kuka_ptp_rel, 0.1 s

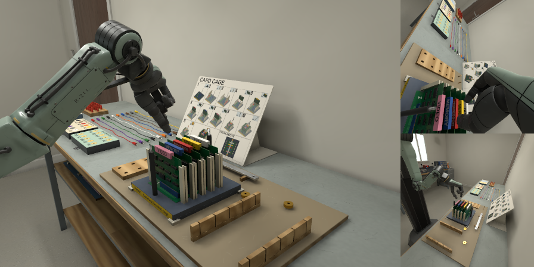R joints -2 0 128 27 -88 -64, 537 112 228, 41 -10 -91, 38 92 7, 16, tips 19 31 149, 20 81 150, 8 52 89, -13 48 80. Torso joints 785. Base. Camera 236 -585 447, 48 82 -32, 86 -51 -4

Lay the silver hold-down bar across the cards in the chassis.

PTP_REL {A1 -2.85, A2 2.08, A3 -2.94, A4 -6.82, A5 2.75, A6 6.23}
GRIP(15.3)
